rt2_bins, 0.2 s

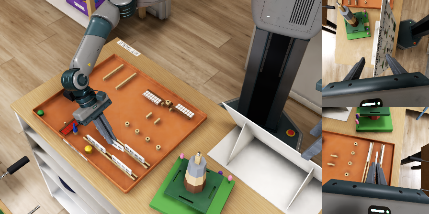R 716 -454 891, 13 48 -87, 96 -29 -3, 5. L 660 168 1131, -2 -22 -98, -99 12 0, 80. Base. Camera 1408 9 2042, -60 -24 -77, -38 93 1

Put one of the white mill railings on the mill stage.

0 152 162 138 128 126 134 255 128 128 128 128 128 128 95 128 128 128
